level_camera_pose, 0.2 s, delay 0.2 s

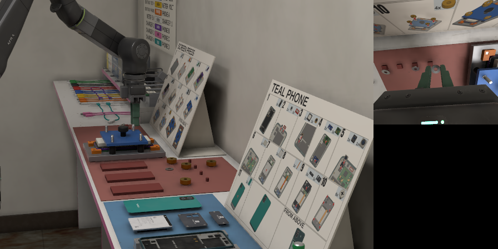R -156 445 1909, 0 100 0, 26 0 -97, 21. Base. Camera 498, 0 23 97, 100 -1 0
R461611727500600500526500403021 B500500500

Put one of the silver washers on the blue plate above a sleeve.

R468602708500600500526500403000
